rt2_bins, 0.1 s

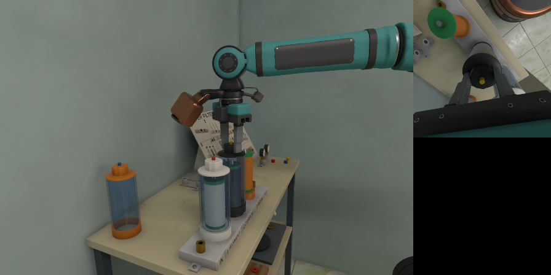R 532 246 227, 0 0 -100, -97 25 0, 42. Camera 119 827 421, 64 -74 -23, -76 -65 -3

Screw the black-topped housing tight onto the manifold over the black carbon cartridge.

0 128 128 128 128 128 86 179
